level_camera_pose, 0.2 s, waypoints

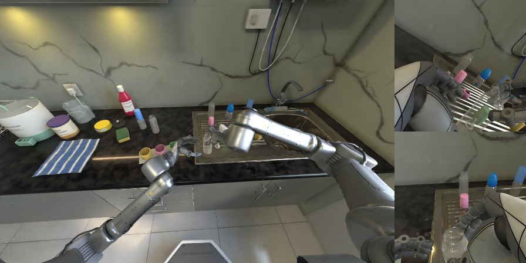R 56 477 432, -51 83 21, 36 -1 93, 35, tips 14 24 134, 25 76 135, 7 75 135, -11 46 60. L 2 511 413, 93 31 21, 23 0 -97, 67, tips 12 -9 134, 25 -93 135, 6 -93 135, -11 -93 131. Camera 1471, 0 70 71, 100 0 0
R514619358449583521536499593035t500500500i500500500m500500500r500500500 L500628353593531521523500403067t500500500i500500500m500500500r500500500

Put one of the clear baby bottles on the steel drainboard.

R513620356449584520536499593020t500513497i500493498m500494499r500499500 Lm500501500r500501500
